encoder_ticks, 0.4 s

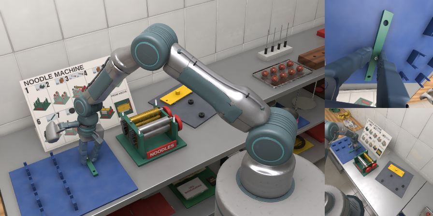R joints -23 51 87 18 34 21, 619 294 20, 6 22 -97, 22 95 23, 17. Torso joints 233. Base. Camera -326 705 928, 62 -54 -57, -68 -73 -5
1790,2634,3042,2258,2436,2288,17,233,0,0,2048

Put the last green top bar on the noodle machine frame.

1804,2562,3079,2245,2472,2290,0,233,0,0,2048
